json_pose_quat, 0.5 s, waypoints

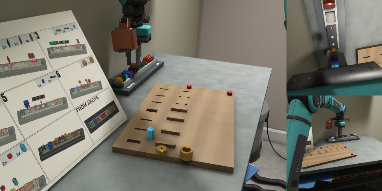R 847 -310 69, 0 -1 -100, -91 -41 0, 20. Camera 218 395 358, 58 -71 -40, -77 -64 1
{"arm": {"position": [0.847, -0.310, 0.069], "rotation": [0.002, 0.841, -0.541, 0.002], "gripper": 0.020}}

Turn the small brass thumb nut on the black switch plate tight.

{"arm": {"rotation": [0.003, 0.614, -0.789, 0.001], "gripper": 0.016}}
